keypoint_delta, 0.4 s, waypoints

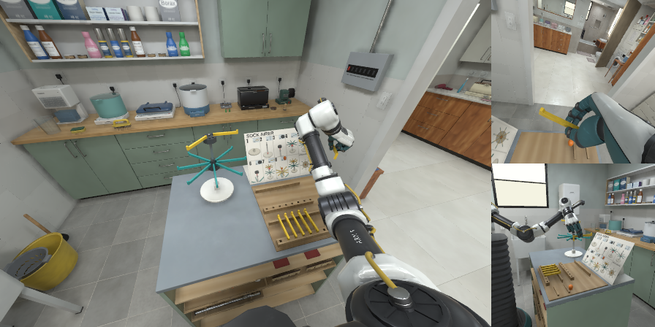R 379 370 601, 8 94 34, 99 -4 -11, 4, tips 15 37 124, 24 56 125, 7 57 125, -10 42 57, -22 41 52. Base. Camera 692, 0 60 80, 100 0 0

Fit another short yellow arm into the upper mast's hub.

R517384527510496510501497506t501508498i499496499m500496498r500500500l501499501 B500500500
